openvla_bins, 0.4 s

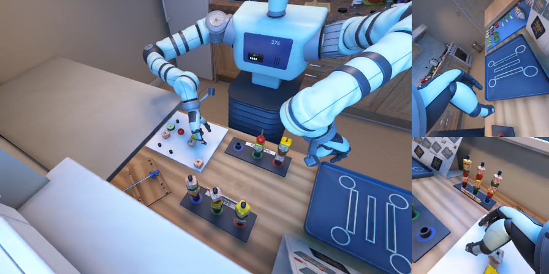R 3 -3 720, 51 58 64, -29 81 -50, 30, tips 13 10 105, 13 69 106, 6 37 62. L 299 61 484, 8 60 80, -100 9 4, 27, tips 13 -12 105, 12 -66 105, 5 -36 62. Base. Camera 634, -8 -63 -77

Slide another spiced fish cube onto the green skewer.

81 131 153 112 139 154 97 128 128 128 128 128 128 128 128 128 128 128 128 128 128 128 86 128 128 128 128 128 128 128 128 128 128 128 128
